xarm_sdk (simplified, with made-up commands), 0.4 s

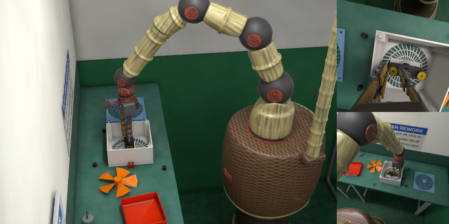R 500 -336 60, 0 1 -100, 4 100 1, 30. Base. Camera 962 1227 1344, -31 -75 -59, -92 38 0
arm.set_servo_cartesian([499.6, -335.6, 60.4, 179.6, -0.1, 177.5])
arm.set_gripper_position(194)
base.move(0.0, 0.0, 0.0)

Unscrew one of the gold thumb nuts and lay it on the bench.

arm.set_servo_cartesian([499.1, -334.6, 60.6, 180.0, -0.3, 159.5])
arm.set_gripper_position(117)
base.move(-0.1, 0.0, 0.0)
